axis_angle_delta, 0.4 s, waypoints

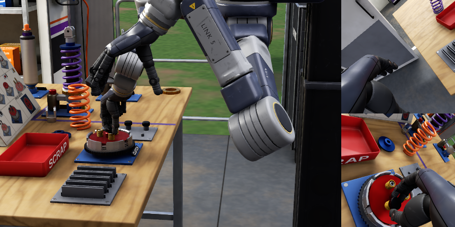R 462 -91 89, 0 0 -100, 59 -81 0, 18, tips 13 29 124, 23 63 125, 6 62 124, -9 41 57, -21 40 52. L 305 370 328, 0 0 -100, -100 0 0, 96, tips 15 12 123, 21 -106 124, 4 -106 125, -13 -107 122, -28 -104 102. Base. Camera 61 1433 603, 14 -95 -29, -99 -15 -1

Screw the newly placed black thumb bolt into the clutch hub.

right position: 0.1 0.0 0.0; rotation: -0.01 0.00 -1.00 42.3; gripper: 1.5; thumb: -0.1 0.0 0.0; index: 0.0 -0.1 0.0; middle: 0.0 -0.1 -0.1; ring: 0.0 0.0 0.0; little: 0.0 0.0 0.1
left position: 0.0 0.0 0.0
base: 0.0 0.0 0.0
